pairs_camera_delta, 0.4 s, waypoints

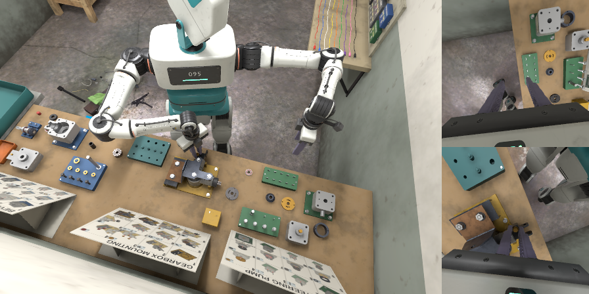R -111 29 1133, 4 49 87, 76 -59 29, 18. L 314 -8 1006, -2 46 89, -26 85 -45, 60. Base. Camera 1090, 2 -47 -88

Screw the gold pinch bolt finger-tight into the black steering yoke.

R: position x=+0 y=+0 z=+0 rotation rx=+0.0 ry=+1.0 rz=+1.8 grip=-18 | L: position x=+0 y=+0 z=+0 | base forward=+0 left=+0 turn_left=+0.0
